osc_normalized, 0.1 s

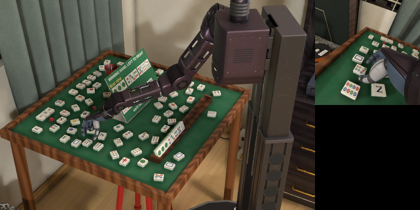R 595 -152 41, 24 35 -91, 82 -58 0, 26, tips 13 13 105, 12 66 106, 5 37 62, -8 34 55, -18 32 50. Base. Camera 476 1558 1367, -8 -82 -57, -100 10 0

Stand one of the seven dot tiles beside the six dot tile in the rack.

[0.001, 0.002, -0.031, 0.000, 0.000, 0.000, 0.52, 0.000, 0.007, 0.000, 0.000, -0.006, 0.000, 0.000, 0.000, 0.000, 0.000, 0.000, 0.000, 0.000, 0.000, 0.000, 0.000, 0.000, 0.000]
